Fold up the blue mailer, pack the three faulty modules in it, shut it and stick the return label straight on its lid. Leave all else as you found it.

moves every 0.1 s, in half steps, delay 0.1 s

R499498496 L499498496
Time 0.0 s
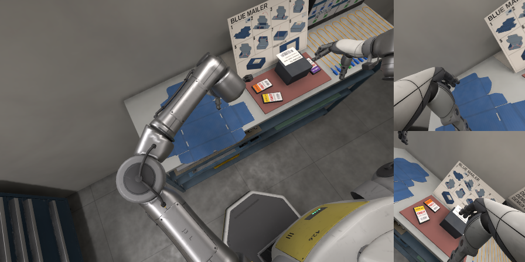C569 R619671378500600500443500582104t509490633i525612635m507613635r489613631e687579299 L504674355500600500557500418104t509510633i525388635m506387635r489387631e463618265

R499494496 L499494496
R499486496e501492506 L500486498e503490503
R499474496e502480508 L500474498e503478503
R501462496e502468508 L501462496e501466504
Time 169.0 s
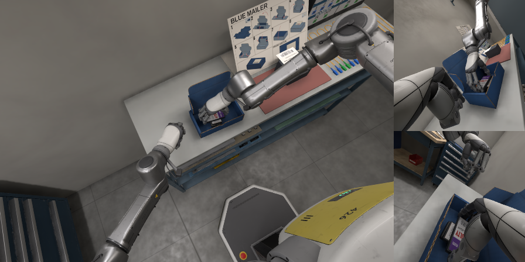C569 R509715349500600500404500473091t510498634i525604635m507605635r489605631e605615361 L474696324517588544468547418000t522452587i519449634m507453581r489457571e434639202

Rt500501500i500501500m500501500r500502500
Rt500498500i500504500m500505500r500504500
Rt499494499i500508499m500507500r500507500
Rt499493499i500506499
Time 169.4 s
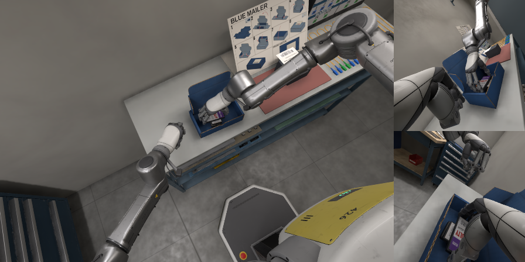C569 R509715349500600500404500473096t510496634i525608635m507608635r489608631e605615361 L474696324517588544468547418000t522452587i519449634m507453581r489457571e434639202

hold
hold
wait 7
R505494497
R505484497
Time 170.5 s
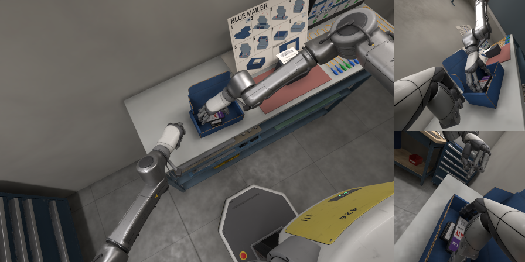C569 R509715349500600500404500473104t509490633i525613634m507613635r489613631e605615361 L474696324517588544468547418000t522452587i519449634m507453581r489457571e434639202

R503466497
R501440498
R501436498
R503462497
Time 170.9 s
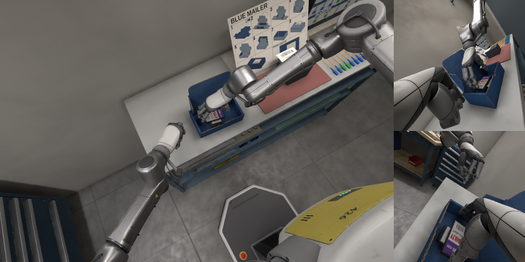C569 R509706349500600500404500473104t509490633i525613634m507613635r489613631e607610363 L474696324517588544468547418000t522452587i519449634m507453581r489457571e434639201

hold
hold
hold
hold
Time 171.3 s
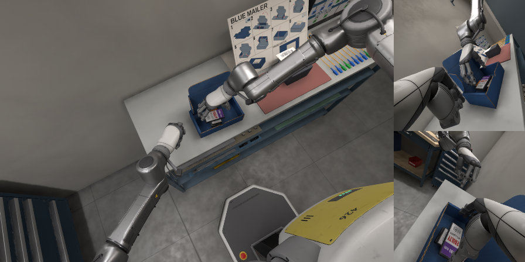C569 R509703349500600500404500473104t509490633i525613634m507613635r489613631e607606363 L474696324517588544468547418000t522452587i519449634m507453581r489457571e434639202

R518470489499520504500t501506501i499493501m500497500r500497500
R534442486500544508500t501510501i499490501m500493500r500494500
R545430489500554510500t502512501i500488501m500490500r500491500
R543430490500554510500t502511500i500489500m500489500r500490500
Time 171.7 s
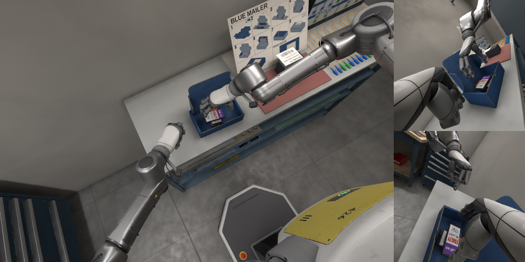C569 R513696347497600500400497494093t510497634i525605635m507608635r489609631e619614363 L474696324517588544468547418000t522452587i519449634m507453581r489457571e434639202

R536432489502554510500t502511500i500489500m500489500r500489500
R529434493502554510500t502511500i500489500m500489500r500489500e537528491 L504500501499502504500
R521434503502554510500t502511500i500489500m500489500r500489500 L531502517498514517500
R515434513504552507500t502511500i500489500m500489500r500489500 L559502533497526530500
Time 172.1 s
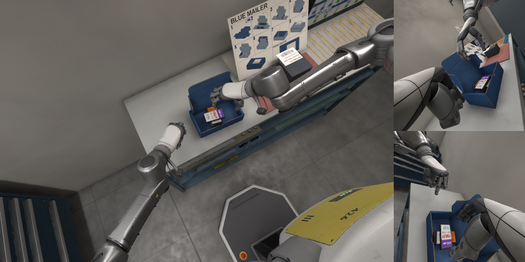C569 R520681346490599504406489533066t512511634i525591635m507594635r489595631e633624361 L476696324516589543465546418000t522452587i519449634m507453581r489457571e434638202

R513434518506552507500t502510500i500489500m500489500r500489500 L576502541496532536500
R511436520506554507500t501509500i500489500m500489500r500489500 L580502542496534536500
R507436521506554507500t501509500i500495500m500489500r500489500e456492505 L581508544502534534500e503450631
R502438524505552505500t500503500i500495500m500495500r500495500 L577516547508534533500
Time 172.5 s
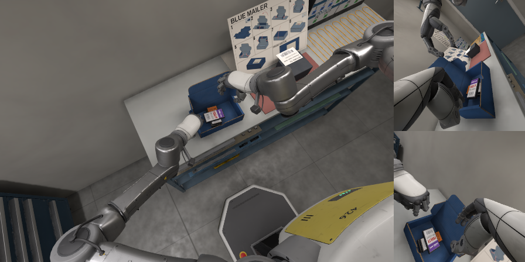C569 R522667351487599512427483566040t514522634i525577635m507580635r489581631e631625361 L491697333502592540437532429000t522452587i519449634m507453581r489457571e430628225

R487456546507546504500t500502500m500495500r500495500 L577522547510536531500
R472480573507540502500t500499500i500499500m499500500r500497500 L572528548509532527500
R464498589505534503500t500507499i500496499m500497500e454496499 L542540545506520517500
R464508587505526503500t500500501i500499500m500499500e458496498 L513548536502510508500
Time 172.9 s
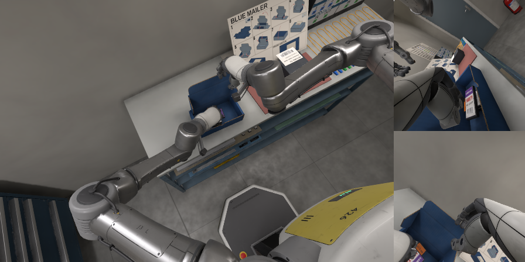C569 R518660363489598519453478585034t514525634i525574635m506575635r489575631e620624361 L506703344493588547416520449000t523452587i519449634m507453581r489457571e435625249

R478504553504514501500t500501500 L500534518500504502500
R493500514t500509498i500495499m500497499
Rt500501500i500501500m500499500
L503496495
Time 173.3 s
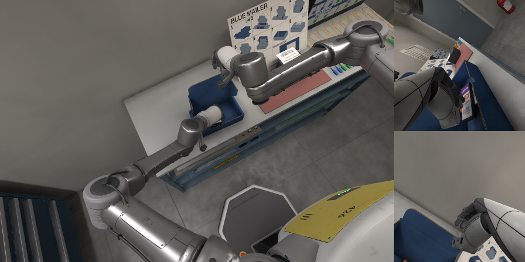C569 R513661373491597522461476589024t515531633i525570635m507573635r489574631e615623361 L506710348492588548415519451000t523452587i519449634m507453581r489457571e439630253

Rt499495501m500501501
hold
R500500502 L500500502
R500500500
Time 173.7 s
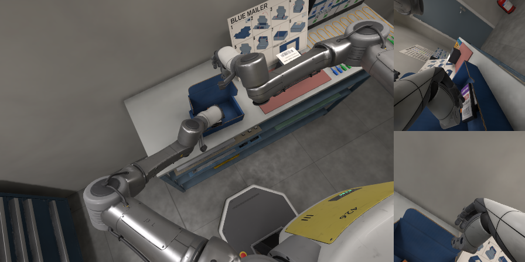C569 R514661373490597522461476589030t515528634i525574635m507573636r489574631e615623361 L506710348492588548415519451000t523452587i519449634m507453581r489457571e439630253

hold
R501498498
hold
hold
R503514495500502502500t501503500i500497500m500496500r500497500 L500508498
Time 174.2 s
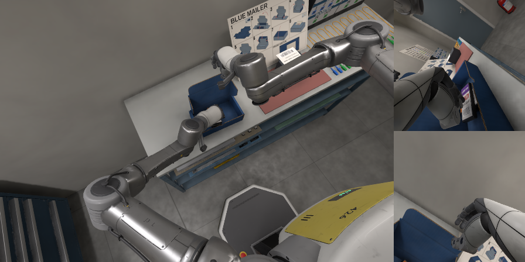C569 R513661373491597522461476589030t515528634i525574635m507573636r489574631e615623361 L506710348492588548415519451000t523452587i519449634m507453581r489457571e439630253

R504528491502502501500t501505500i500496500m500494500r500495500 L497516497500502502500
R504530491504502501500t501505500i500495500r500495500 L499520496
R502524493507500502500t501504500i500495500m500494499r500495500 L500518498
R503516495509500504500t501503500i500495500m500494499r500495500 L501514498
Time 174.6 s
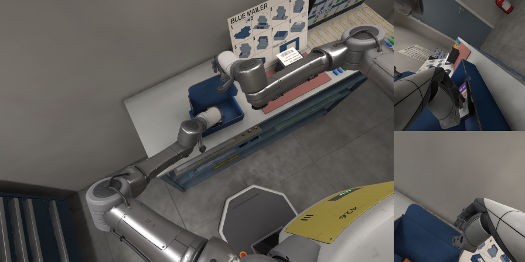C569 R514666372490597524462474589022t515532634i525570635m507568636r489570631e615627360 L505712348492587548414519452000t523452587i519449634m507453581r489457571e440633253

R503508497509500504500t501503500i500495500m500495500r500495500 Li499499500
R502502501507500504500t501504500i500495500m500496500r500495500
R500502502507500504500i500495500m500496500r500495500
R502500500509500504500t501504500i500495500m500495500r500495500 Li499498501
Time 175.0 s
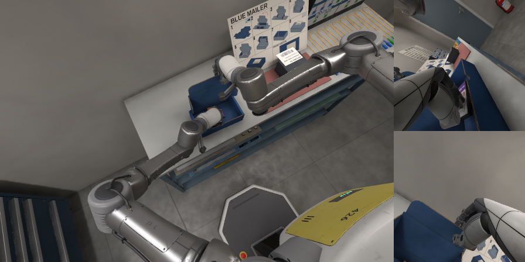C569 R514668372487595530463468587012t516535634i525564635m507562635r489564631e615630359 L505713348492587549414519452000t522452587i519449634m507453581r489457571e440634252

R501500498509500504500t501504500i500495500m500495500r500495500e498500499
R501500498509500504500i500495500m500495500r500495500
R503500495511500503500t501504500i500495500r500496500
R508504484523500511500t501514495i499493497m500496498r500497499
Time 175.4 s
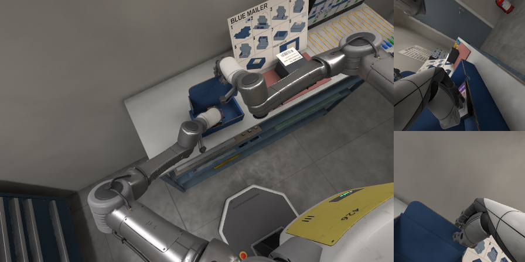C569 R514668372485592536464461585003t517539634i525558636m507557636r489559632e616631359 L505713348492587549414519452000t522452587i519448634m507453581r489457571e440634252

R514506472537500518500t503529487i497486492m499493495r500494498
R517510467546500520500t505539478i495480488m499489493r500492496e496538484 Li500499500
R515512468548502519500t505537479e489538482
R513518470546502520500t504536480i495479489m499487493r500491496e487540479 Li499500500
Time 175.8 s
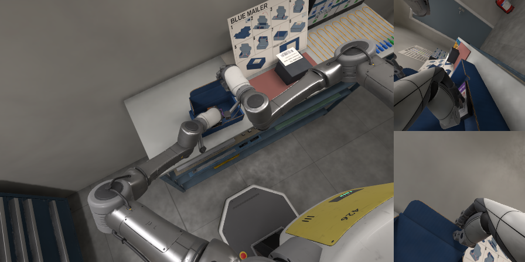C569 R516669368476578557469438572000t517542633i525556635m506557635r488558632e616637356 L505713348492587549414519452000t523452587i519448634m507453581r489457571e440634252

R513524468542500521500t504536481 Li499497501
R514530472537500518500t504535481e493550471
R509536479532500515500t504535481e500560465 Li500499500
R505540488528500512500t504534482m500486493r501490495e505562462
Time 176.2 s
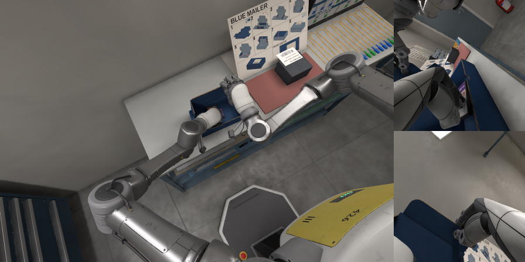C569 R518671361467552578480415548000t518544633i525557635m505557635r488559632e614646351 L505713348492587549414519452000t522452587i519448634m507453581r489457571e440634252

R503542495521500509500t504535481m500487493r501492496e506554464 Li500498501
R500528500t504535481r501493497e503532477
R499514502502500501500t505536480i496480490m500488494r500496498
Rt505537479
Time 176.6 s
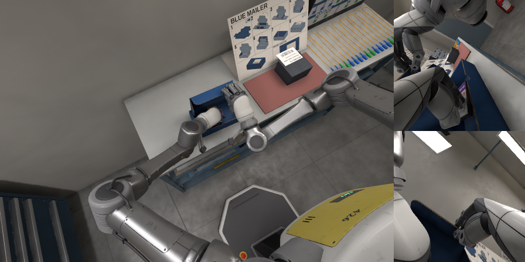C569 R519677360463537585485407534000t517543633i524556634m505556635r488557631e615656345 L505713348492587549414519452000t522452587i519449634m507453581r489457571e440634252

Rt505537479
R498506500t503528487i497485493m500491496r500497499
R495514495502500501500t501510497i499495498m500497499r500499500
R491522490505498503500t500499500i501500500m499500500r501500500e495526481
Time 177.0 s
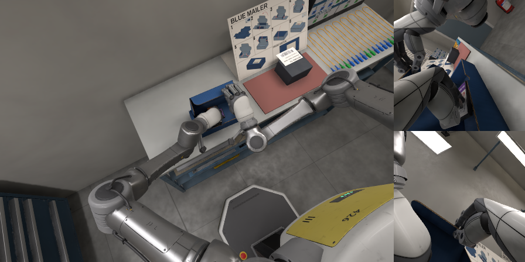C569 R519677359463536586486407533000t517543633i524556634m505556635r488557631e615656345 L505713348492587549414519452000t522452587i519449634m507453581r489457571e440634252

R490530492i501501500m500501500r500501500e502534473
R491534496t500500499e500528475
R494536499t500500499i499500499m501500499r500501500e498518482
R497536503t500499499i499501499m500500498r500503500e495514489 Li499497501
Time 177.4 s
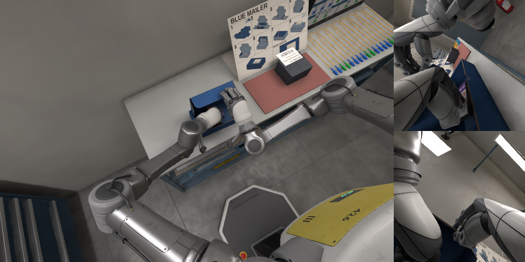C569 R518682358462533586487406531005t517540634i525560635m505561636r488558631e615662340 L505713348492587548414519452000t522452587i519449634m507453581r489457571e440634252

R497530503496500499500t499496500i499505499m500503498r500505499
R499520502493500496500t499493500i499509499m501505497r500513500
R500494500484500492500t498488500i500513499m501507497r501511499
R502470501472500488500t499492500i500512499m502507497r501511500 L502510500
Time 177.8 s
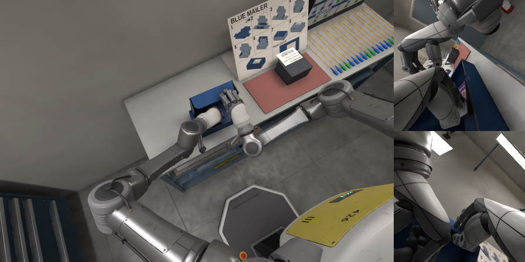C569 R517687358462535586486406532019t516534634i524567635m505571636r488565631e615664338 L505713348492587549414519452000t522452587i518448635m507453581r489457571e440634252

R499452506466500486500i500509499r500505500 L502492493
R497444511463500484500i500505500e511466528 L504470485498498500500
R501428506461500483500i500498501m500499501r500501501e506460532 L503452479500496498500i500501500
R503414495459500483500t500501501i501495502m500498502e497460530 L497448470499492496500
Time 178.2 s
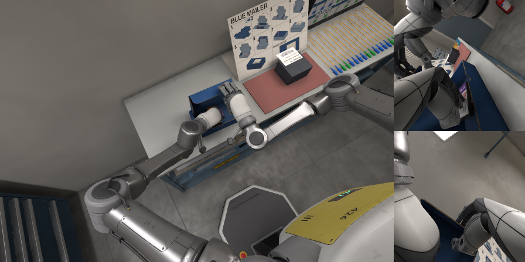C569 R517680359467558575477418553036t515526634i524580634m507577633r489575631e619659343 L505710347492588548415519452000t523452587i518446635m507453581r489457571e439631252

R487418499456500482500e475460525 L477454456496486491500i500502499
R466432512456500480500m500498501e454456522 L458462446492480483500i500501500
R451460526456500480500i500499500e447458517 L447470443491476482500
R451482535458500481500 L450476448493476481500
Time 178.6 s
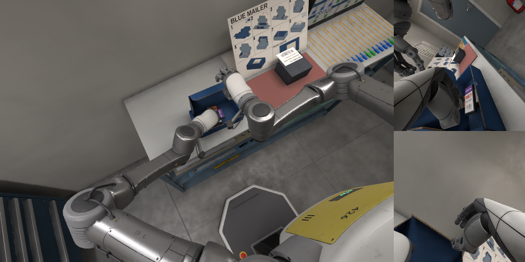C569 R514664360477583551467444576032t515527634i525575636m507575635r489576632e614650349 L501700338494590544421523442000t523452587i519448634m507453581r489457571e433623243

R471494524472500488500 L472486468495486489500
R494498510 L493494489
hold
hold
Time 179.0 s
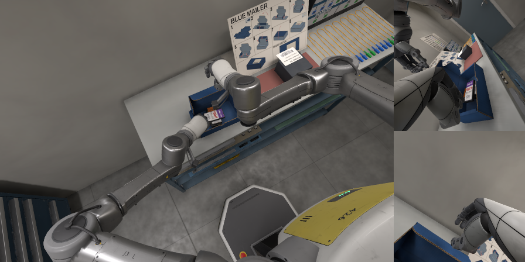C569 R507662364486593533462464585032t515527635i525575636m507575635r489576632e607645350 L493697331497591540431527433000t523452587i519448635m507453581r489457571e429622232

hold
hold
R499500496 L499500496
R501498496
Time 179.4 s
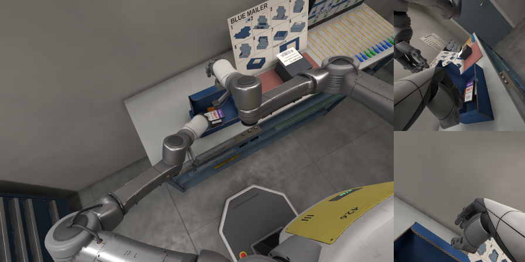C569 R508663364485593533462464585032t515527635i525575636m507575635r489576632e607645350 L494697331497591540430527433000t523452587i519448635m507453581r489457571e429621232

L503498497
hold
hold
hold
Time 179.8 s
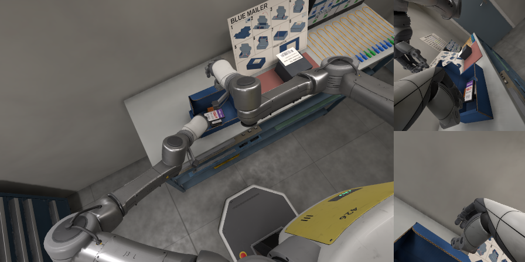C569 R507662363485593533462464585032t515527635i525575636m507575635r489576632e607645350 L493697330497591540430527433000t523452587i519448635m507453581r489457571e429621231

R498530509489500497500 L461494485497488486500
R494558516479502491500 L420490474489478474500
R497554503477500489500e495508495 L405492488483480471500
R503536489477500491500 L414496517477490475500
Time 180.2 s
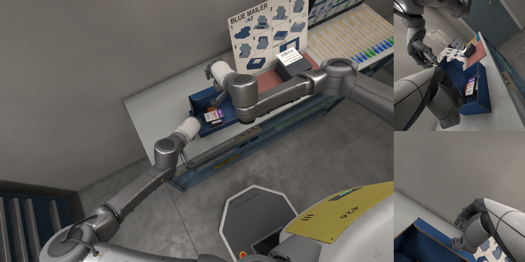C569 R507669365489596526462472588031t515527635i525575636m507575635r489576632e607647349 L485696328503593537439530427000t523452587i519448635m507453581r489457571e428622223

R510534489480500493500t500499500 L440502560474506486500
R510534491484500494500t500498500 L467506594472520495500e521434655
R512528491486500495500 L477506609471526501500e544446672
R513522485491500496500 L479504600474526502500e559470658
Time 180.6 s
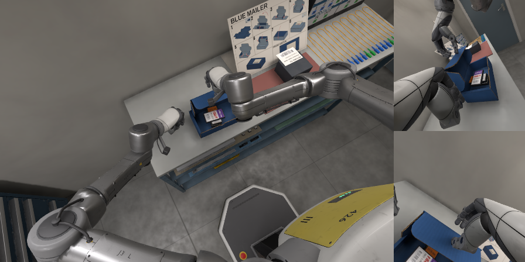C569 R507677362495599511460488591030t515528634i525575636m507575635r489576632e606649348 L472697338516597519440524424000t523452587i519448635m507453581r489457571e429610240

R513518476493500498500t500498500 L488498559484516502500
R513520470 L498496517
R511522469t500498500
R507528469504500501500
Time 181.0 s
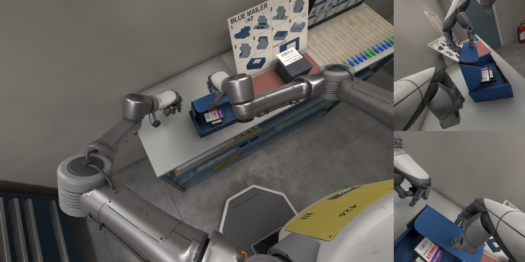C569 R510682358497600505460494592032t515526634i525575636m507575635r489576632e607652347 L469698352517598504431515429000t523452587i519448635m507453581r489457571e437606260

R509528471516500506500
R513526470528500512500t500501500e517524486
R515526470532500515500e519526483
R515526470534500514500t500502500e518528481
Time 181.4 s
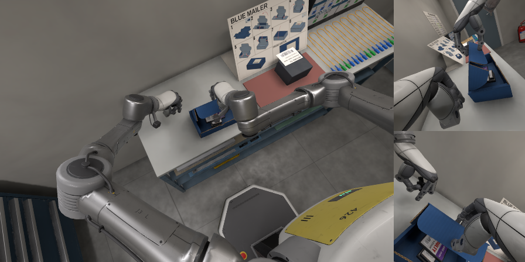C569 R511687353493598516461483590034t514524634i525575636m507575635r489576632e610657343 L469698351517599504431515429000t523452587i519448635m507453581r489457571e437606261

R513526470532500513500m499500500e514526480
R511524477526500512500t500502500i499499499e510522483
R507516486516500508500
Rt500502500m500499500
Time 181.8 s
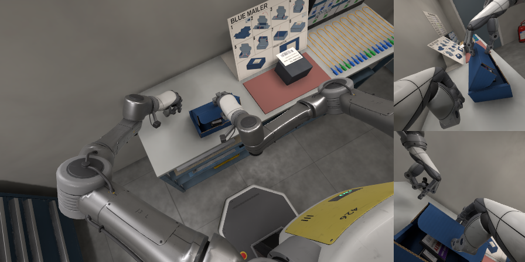C569 R514691348484591537464460584034t514525634i525575636m506576635r489576632e613662340 L469698351516599505431515429000t523452587i519448635m507453581r489457571e437606261

Rt500504500i500498500r500497499
Rt500508499i500496500m500498500r500494499
Rt500507498m500498499
Rt500507498i500496499r500499500
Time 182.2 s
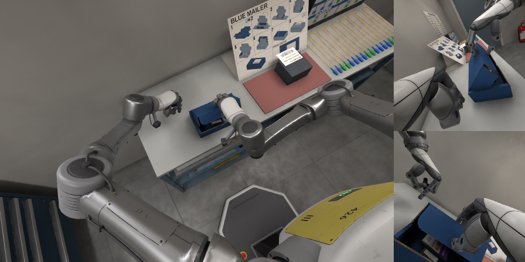C569 R514692347483590540464457583033t515526634i525575635m506575635r489574631e613663339 L469698351516599504431515429000t523452587i519448635m507453581r489457571e437606261

Rt500506498r500499500 L504496499
Rt500506499
Rt500506499
Rt500506499
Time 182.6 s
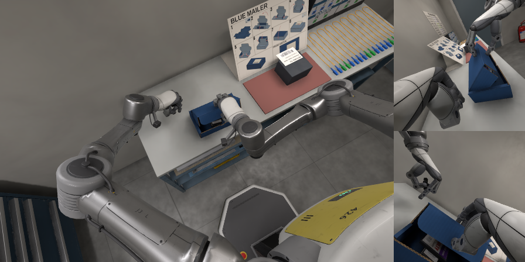C569 R514692347483590540464457583032t515527634i525574635m506575635r489573632e613663339 L469698351516599504431515429000t523452587i519448635m507453581r489457571e437606261

Rt500506499
Rt500506499
Rt500506499 L519506512499504502500
Rt500506499 L546518536495510503500
Rt500506499r500498499 L565526556493516506500
Rt500506499 L573530562493516506500
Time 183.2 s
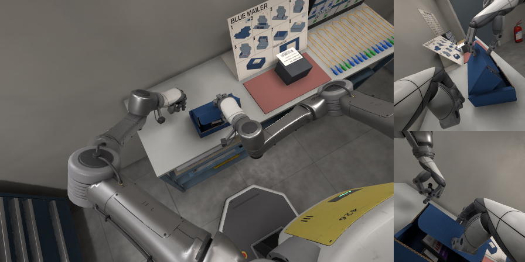C569 R514692347483590540464457583032t515527634i525574635m506575635r489573632e613663339 L475701356515599501427512432000t523452587i519448635m507453581r489457571e440607266

R505504495502500501500t500506499 L571530557493516506500
R508514484512500505500t500506499r500499500 L569526547495514505500
R509520479516500508500t499506499 L566524535497510505500
R508520484518498508500t499505499 L564522519
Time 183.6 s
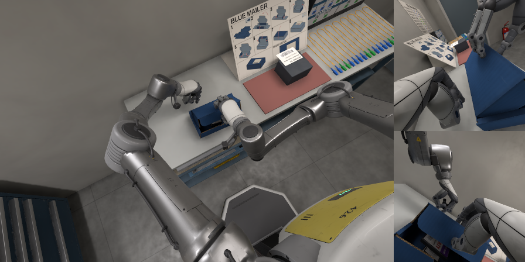C569 R514694346481588544465452581031t515527634i525574635m506575635r489573631e614664338 L489708368512599495420506441000t523452587i519448635m507453581r489457571e455614283

R506518490518500508500t499505499m500498500 L552516504
R504518493518500508500t499505499 L537510491
R501518496518500508500t499505499e497504495 L524506488
R500518500516500506500t499505499
